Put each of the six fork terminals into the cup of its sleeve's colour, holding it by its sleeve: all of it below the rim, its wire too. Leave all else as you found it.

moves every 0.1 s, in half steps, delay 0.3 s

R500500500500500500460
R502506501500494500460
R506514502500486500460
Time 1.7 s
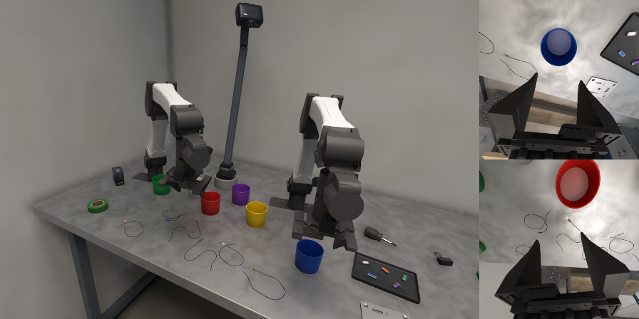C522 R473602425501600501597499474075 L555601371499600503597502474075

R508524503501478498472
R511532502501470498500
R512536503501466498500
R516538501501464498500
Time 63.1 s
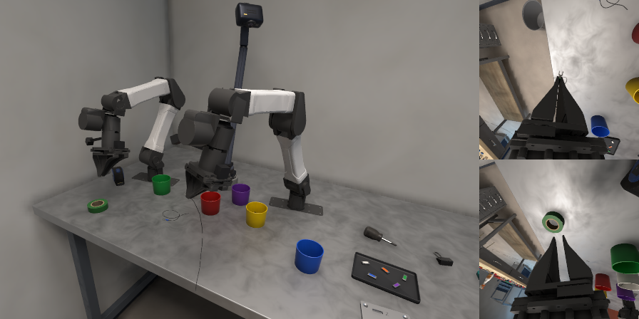C522 R386601449501591459540538584013 L472581390475596493570523568003

L426430588492520531500
L432420592491520535500
L441412597490520537500
L447418602494520534500
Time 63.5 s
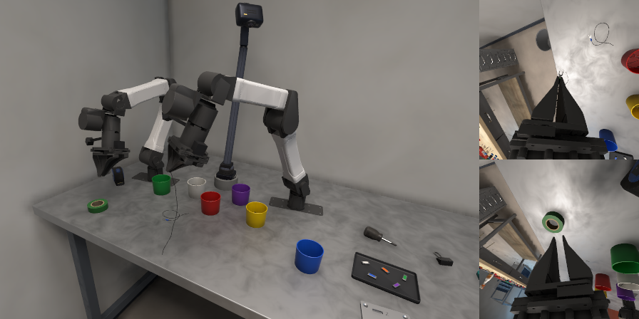C522 R386601449501591459540538584013 L455571406459591494574537556003

L449440610500522526500
L449462615505522518500
L455470619506524513500
L460472620508524513500
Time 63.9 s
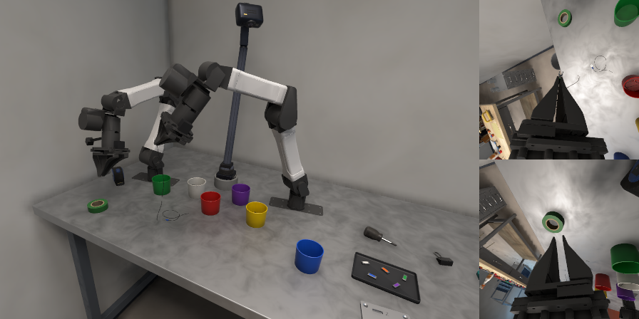C522 R386601449501591459540538584013 L445558422442581496572553545003

L465478618511524509500
L471484617511522505500
L480486611511522502500
L492490603511520498500
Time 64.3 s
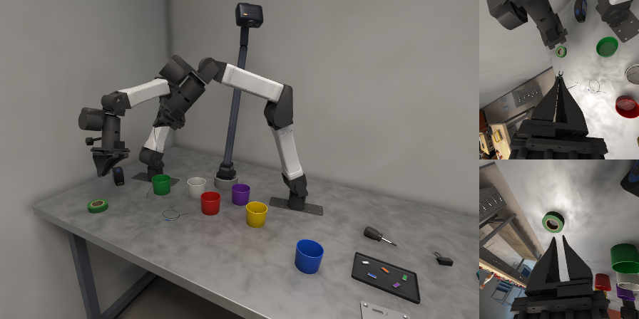C522 R386601449501591459540538584013 L438553447436576510574557535003

L500492591509518497500
L504494582509514497500
L505496565507512497500
L505500551507510497500
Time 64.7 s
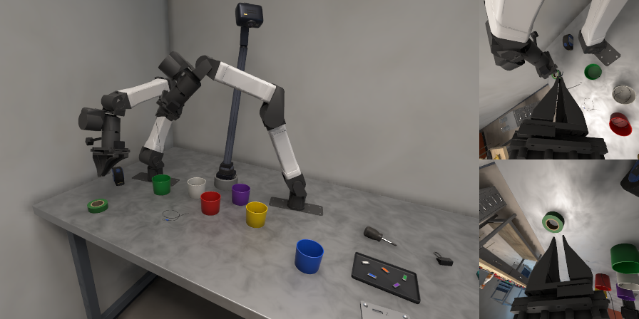C522 R386601449501591459540538584013 L436550465437575521577557528003

L503502535
L501504524
hold
L499504509502502497500
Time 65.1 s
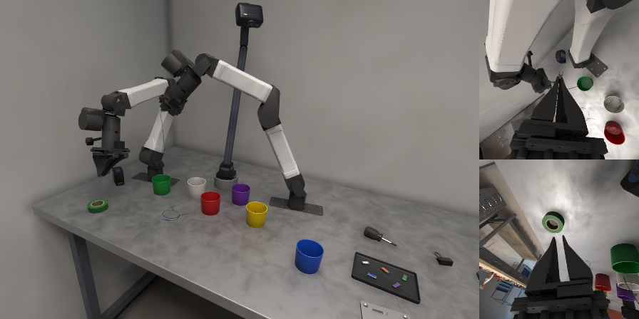C522 R386601449501591459540538584013 L437548476439574528579556524003

hold
L500506507
hold
hold
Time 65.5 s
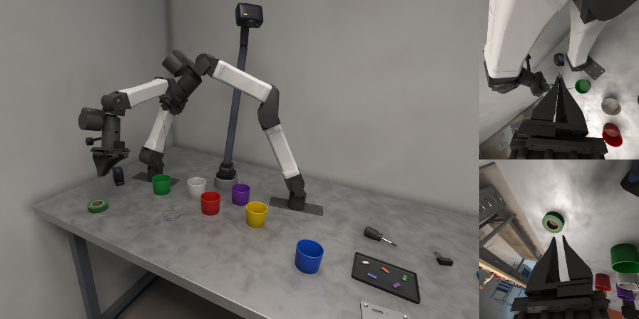C522 R386601449501591459540538584013 L437548477439574529579556524003

hold
hold
hold
hold
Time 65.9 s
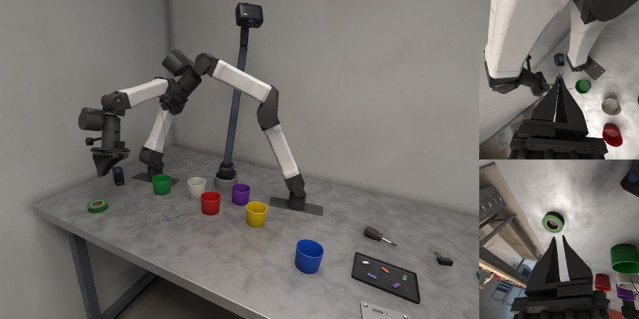C522 R386601449501591459540538584013 L437548477439574529579556524003

hold
hold
hold
hold
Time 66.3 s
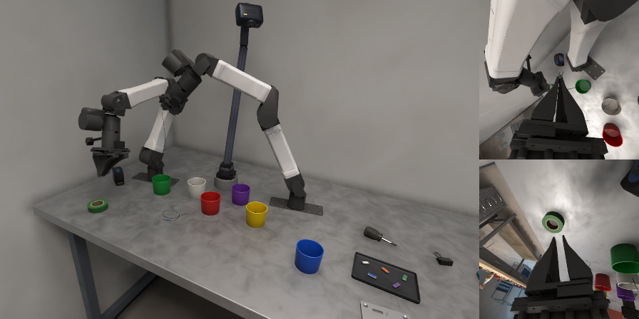C522 R386601449501591459540538584013 L437548477439574529579556524003

hold
hold
hold
hold
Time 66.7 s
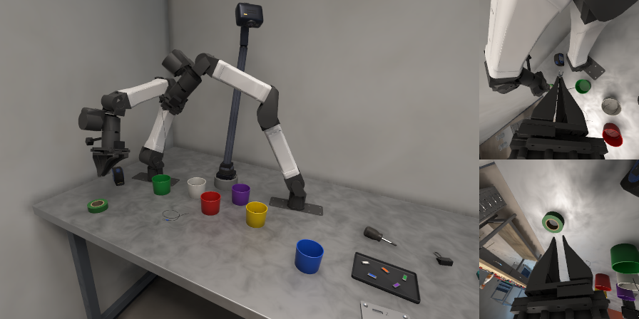C522 R386601449501591459540538584013 L437548477439574529579556524003

hold
hold
hold
hold
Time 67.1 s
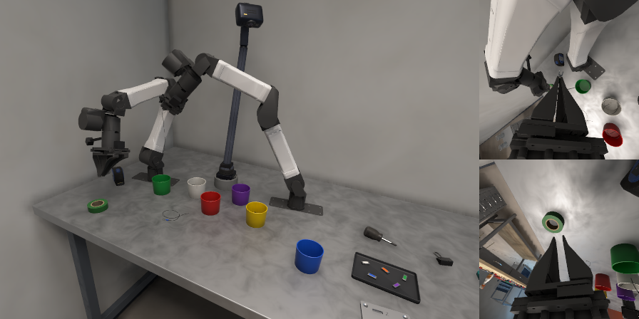C522 R386601449501591459540538584013 L437548477439574529579556524003

hold
hold
L500512500501500498500
L501518496
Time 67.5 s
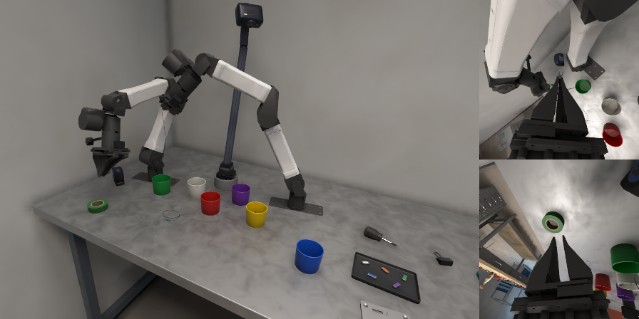C522 R386601449501591459540538584013 L437548477439574529579556524003

L504526493502498501500
L505520489501498506500
L507518486496502509500
L504514486492508512500
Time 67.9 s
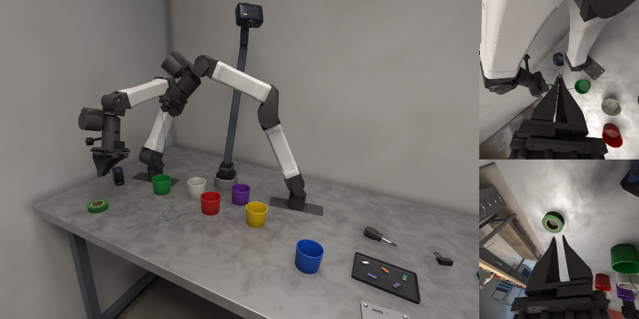C522 R386601449501591459540538584013 L436552476440575528580554525003

L503522488485516512500
L499528490481524511500
L499528490476528511500
L495528489476530511500
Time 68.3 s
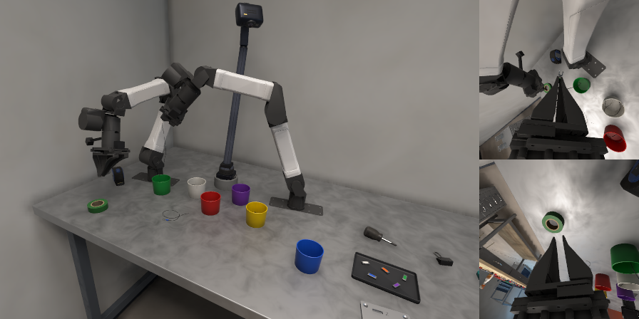C522 R386601449501591459540538584013 L436559474439574527579558520003

L492538490476530508500
L491546492477532506500
L498538499476532508500
L507528504477532509500
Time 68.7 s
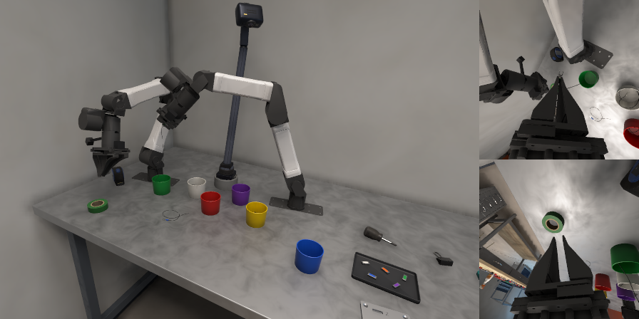C522 R386601449501591459540538584013 L437565473439575526576564492003

L513524509478534512500
L519522515478536512500
L523514520478536512500
L523504523478536515500
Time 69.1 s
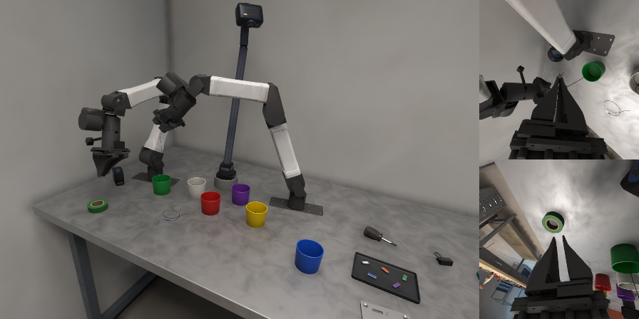C522 R386601449501591459540537584013 L438570473441576527568565466003

L521502519479536517500
L518504512479536517500
L516508508477534516500
L516514505478534515500
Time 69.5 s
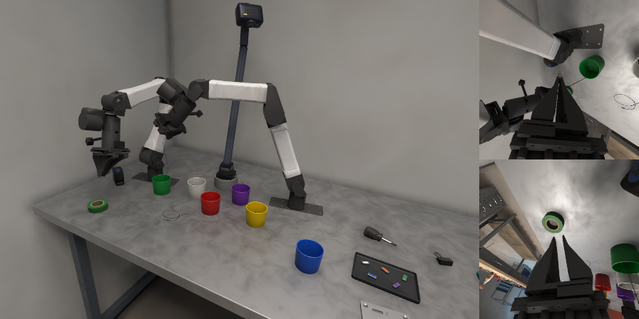C522 R386601449501591459540537584013 L442575475444577529556562445003

L515518503477534513500
L514518497478534515500
L514516497478534515500
L511514498477534516500
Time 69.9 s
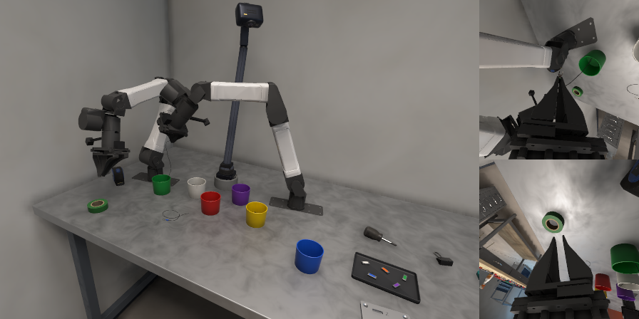C522 R386601449501591459540537584013 L445580476445578530535555424003

L508514496477534516500
L505516492477534516500
L499522490477534513500
L495526489478534512500
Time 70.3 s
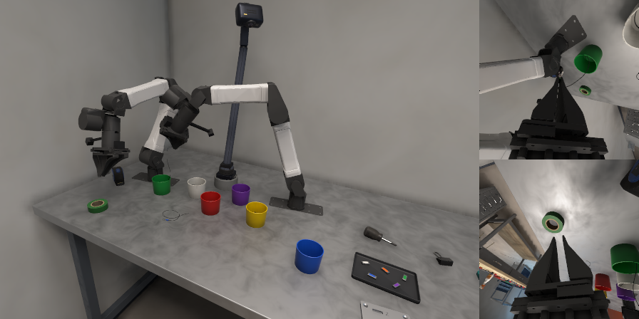C522 R386601449501591459540537584013 L447585474446578531516545412003

L492532487478534512500
L490546486477534509500
L490554486477534506500
L490554486478532505500
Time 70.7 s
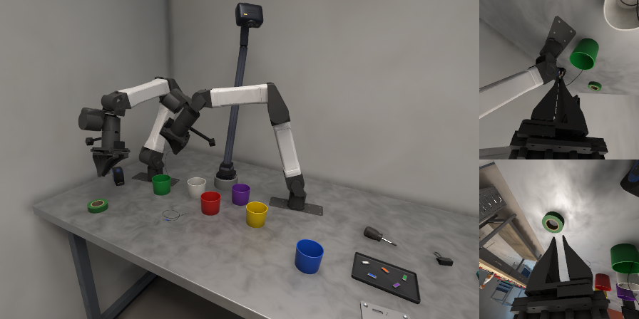C522 R386601449501591459540537584013 L447589472446578531493532405003

L488548485478532507500
L485542483478532507500
L483540486477534509500
L481540485479534510500
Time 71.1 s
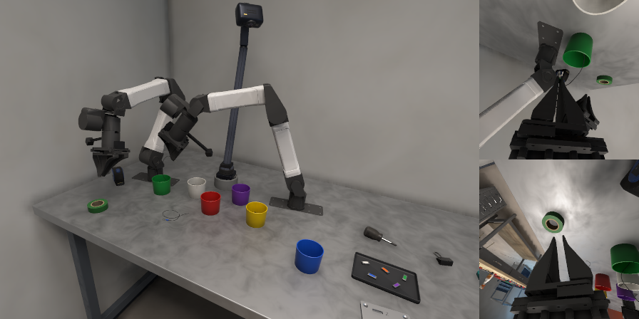C522 R386601449501591459540537584013 L445596469448580530470516406003

L479540484479534510500
L479540488479534510500
L476538489479534510500
L474534492479534510500
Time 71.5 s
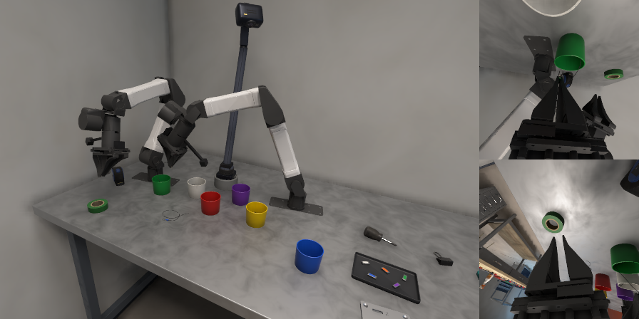C522 R386601449501591459540537584013 L443601466449581530449500414003

L471532497481534511500
L466526504481534511500
L464522507481534514500
L465522510483532515500
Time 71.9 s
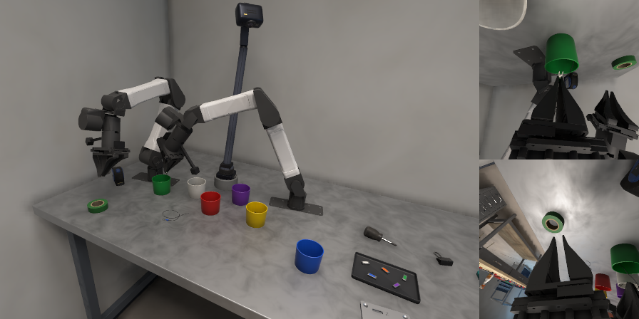C522 R386601449501591459540537584013 L439607464450581530431485429003

L472532510485528512500
L482546510487524508500
L491556506488520504500
L499556504490516501500
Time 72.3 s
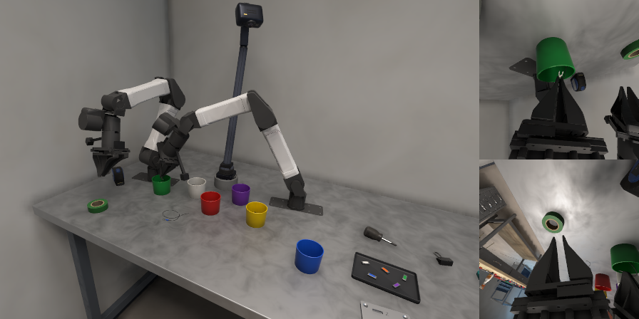C522 R386601449501591459540537584013 L433611465450581531419470449003

L502542504494512498500
hold
hold
hold
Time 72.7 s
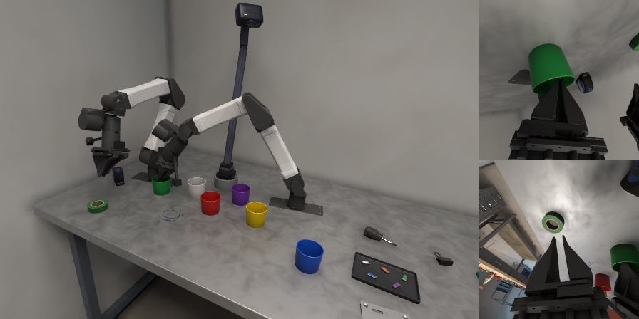C522 R386601449501591459540537584013 L432617465451581531416465458003

L501518503499502497510
L501516503
L499494504500502500500
L501470503499502502500
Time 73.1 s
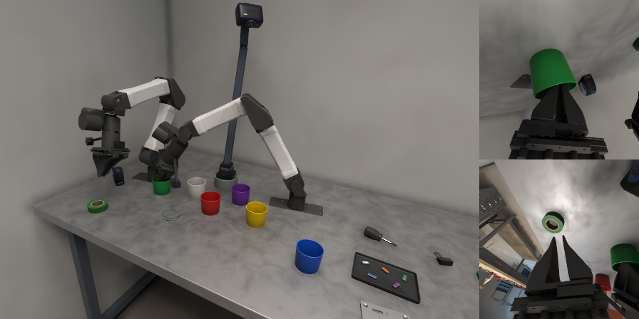C522 R386601449501591459540537584013 L432618465451582531415465459012

L513450502497500501500
L530434498496496499500
L555432496494492498500
L578442491493490500500
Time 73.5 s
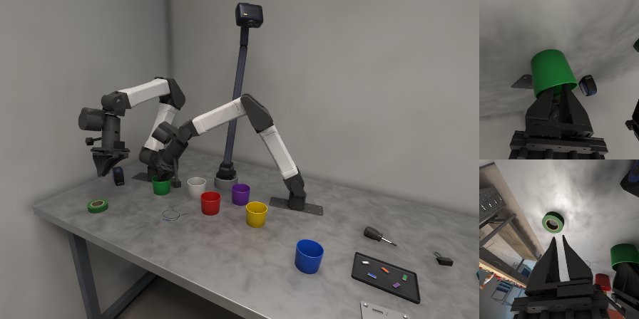C522 R386601449501591459540537584013 L433617465453583531415467460013

L600466487492488495500
L608488485489486491500
L606502484490488489500
L604508484490488489500
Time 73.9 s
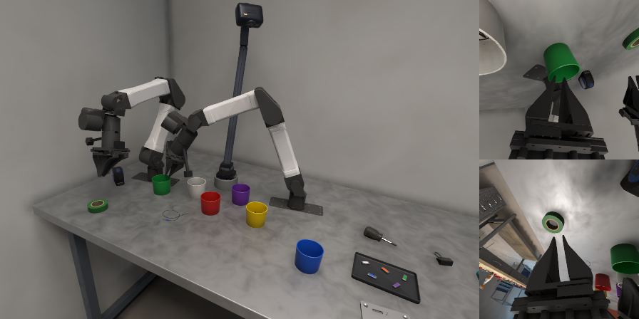C522 R386601449501591459540537584013 L448607462453585524417466455013

L585506487491490492500
L565504492493492496500
L544502495
hold
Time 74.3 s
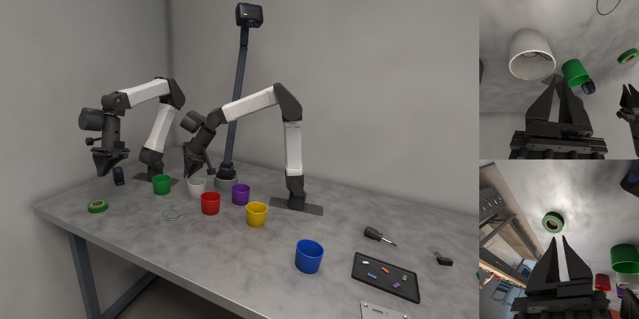C522 R386601449501591459540537584013 L463608460456588517418468452013

L510498499498498499500
hold
L507500500498498499487
L507516500
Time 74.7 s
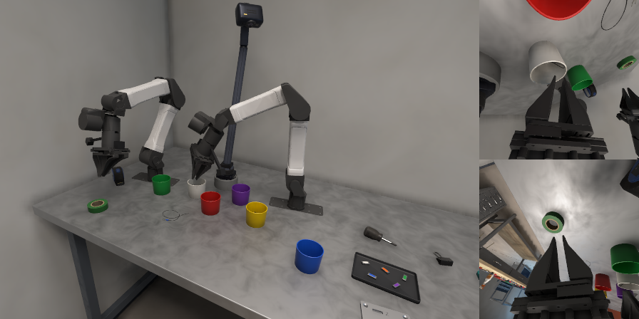C522 R386601449501591459540537584013 L468609459456589515419468451013

L507534500499500497500
L507546497
L501548498498500496500
L497546501495506497500
L493542500494510498500
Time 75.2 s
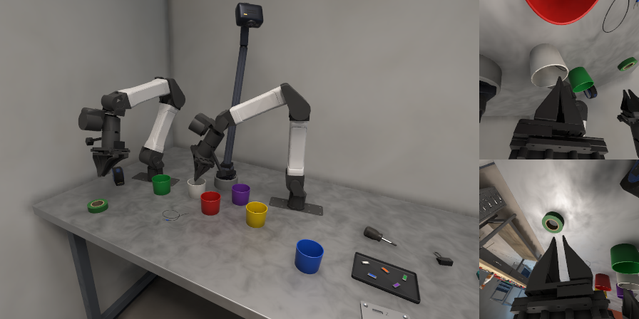C522 R386601449501591459540537584013 L469613459457589515418469451000

L489536502493512500500
L486530503493512500500
L484526506492512502500
L485524509492512502500
